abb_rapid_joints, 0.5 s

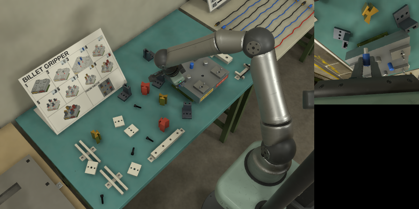R joints 23 35 40 102 -47 71 -33, 529 -36 144, -10 -41 -91, 94 -33 5, 17. Torso joints 539. Base. Camera -17 663 1251, 40 -40 -82, -71 -71 0
MoveAbsJ [23.4,34.7,39.7,102.0,-46.6,71.3,-32.9], vmax, fine, tool0;
g_MoveTo 16.6;
Set_torso [538.5];
Set_base [0.0,0.0,0.0];

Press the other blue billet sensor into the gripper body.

MoveAbsJ [12.1,42.4,25.9,100.3,-66.8,93.3,-30.4], vmax, fine, tool0;
g_MoveTo 0.0;
Set_base [0.1,0.0,0.0];
